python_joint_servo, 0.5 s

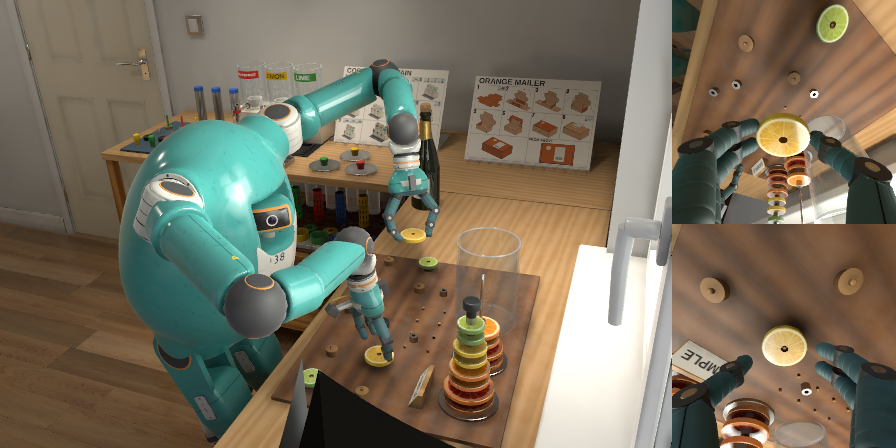R joints 81 56 -76 125 -109 75 134, 386 -100 65, 13 12 -98, -69 72 0, 69, tips 0 -44 146, 12 42 147, -12 42 147. L joints 94 82 -77 131 94 -64 -78, 389 170 179, 16 -26 -95, 86 52 0, 53, tips 0 35 146, 12 -35 147, -12 -35 146. Torso joints 467. Base. Camera 743 -1146 880, -34 83 -44, 93 35 -6
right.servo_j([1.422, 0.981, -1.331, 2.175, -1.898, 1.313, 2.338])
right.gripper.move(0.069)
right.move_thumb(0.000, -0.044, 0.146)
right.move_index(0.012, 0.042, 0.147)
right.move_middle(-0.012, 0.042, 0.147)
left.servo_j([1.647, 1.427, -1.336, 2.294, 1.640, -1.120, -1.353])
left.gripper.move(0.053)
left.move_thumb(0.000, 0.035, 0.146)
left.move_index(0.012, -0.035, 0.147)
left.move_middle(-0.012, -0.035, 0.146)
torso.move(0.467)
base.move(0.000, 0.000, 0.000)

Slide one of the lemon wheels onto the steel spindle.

right.servo_j([1.424, 0.982, -1.329, 2.175, -1.895, 1.314, 2.336])
right.move_thumb(0.000, -0.043, 0.145)
right.move_index(0.012, 0.043, 0.147)
right.move_middle(-0.012, 0.043, 0.147)
left.servo_j([1.780, 1.243, -1.352, 2.207, 1.563, -1.226, -0.828])
left.gripper.move(0.038)
left.move_thumb(0.000, 0.033, 0.145)
left.move_index(0.012, -0.033, 0.146)
left.move_middle(-0.012, -0.033, 0.146)
